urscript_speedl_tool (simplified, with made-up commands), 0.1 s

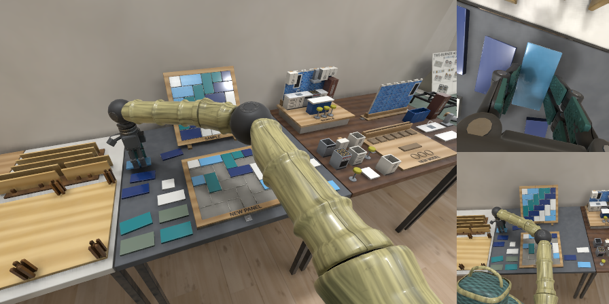R -379 578 663, 0 100 1, -32 -1 95, 47. Base. Camera 623, 0 63 78, 100 0 0

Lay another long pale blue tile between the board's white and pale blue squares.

speedl(in_tool([-0.149, -0.075, -0.057, 0.00, 0.00, 0.00]), a=5)
rq_move(169)
set_base([0.000, 0.000, 0.00])
